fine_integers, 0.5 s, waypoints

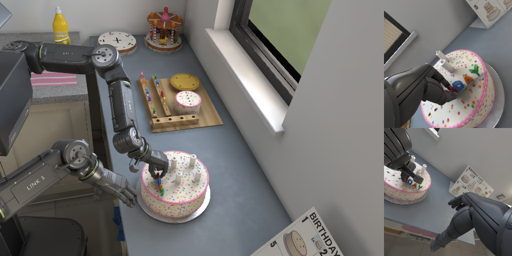R 462 -261 1132, 0 0 -100, 100 0 0, 81, tips 13 -10 103, 18 89 104, 3 90 105, -11 90 102, -24 88 86. L 577 -67 999, 3 0 -100, -97 -24 -3, 2, tips 13 -28 105, 13 -49 106, 5 -38 56, -8 -35 49, -18 -34 45. Base. Camera 564 -818 1909, 10 74 -67, 99 -2 12
46190,-26061,113223,-22221,-22195,-32,8060,1255,-1038,10328,1774,8900,10427,331,8963,10528,-1054,8991,10217,-2366,8785,8576,57697,-6748,99948,-24579,19172,-379,209,1346,-2843,10503,1338,-4874,10586,545,-3751,5592,-792,-3484,4944,-1819,-3384,4465,0,0,0

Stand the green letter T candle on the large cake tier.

46200,-26041,113223,-22218,-22191,-14,8060,1252,-1034,10329,1776,8898,10428,329,8961,10529,-1056,8989,10218,-2367,8783,8577,57703,-6753,99950,-24576,19173,-380,1134,1295,-2294,10504,1238,-5532,10587,548,-3629,6098,-790,-3370,5396,-1819,-3384,4565,22,-20,-1
